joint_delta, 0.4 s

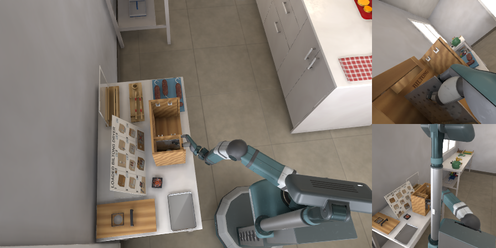R joints -53 80 89 -80 88, 447 561 921, 1 100 0, 100 -1 4, 0, tips 16 41 125, 21 54 125, 4 54 125. Torso joints 736. Base. Camera -96 552 2426, 40 -4 -92, -8 -100 1

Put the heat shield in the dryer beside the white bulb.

R498505492512493500t503521492i499486494m501493496 B500500500
